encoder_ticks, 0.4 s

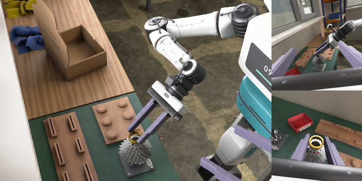R joints 64 41 -72 133 23 -87 -108, 516 -99 149, 81 15 -57, 18 -98 0, 43. L joints 16 50 13 129 -66 64 -29, 398 145 329, 35 -93 -14, -94 -35 -4, 128. Torso joints 310. Camera 819 542 1099, -29 -62 -73, -91 42 0
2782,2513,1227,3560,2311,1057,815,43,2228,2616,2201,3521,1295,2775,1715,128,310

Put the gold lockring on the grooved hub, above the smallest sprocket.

2766,2514,1216,3553,2291,1067,825,36,2227,2616,2201,3522,1295,2775,1715,128,310
